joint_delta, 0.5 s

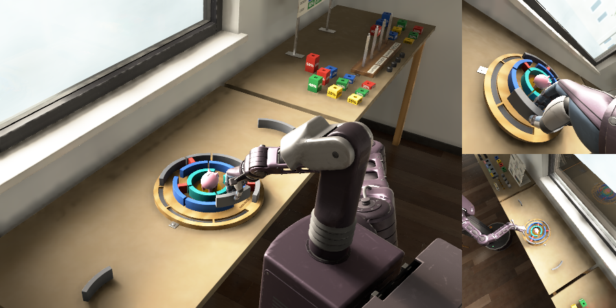R joints 71 60 -89 91 46 -51 63, 568 -317 901, 2 2 -100, 97 -25 2, 9, tips 13 27 104, 20 49 105, 6 49 105, -8 33 53, -16 29 50. Torso joints 695. Base. Camera -258 523 1847, 59 -58 -56, -69 -73 3

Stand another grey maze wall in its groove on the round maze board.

R486489500491485507513491t501512496i499494498m499494497r500500500l501500500 B500500500
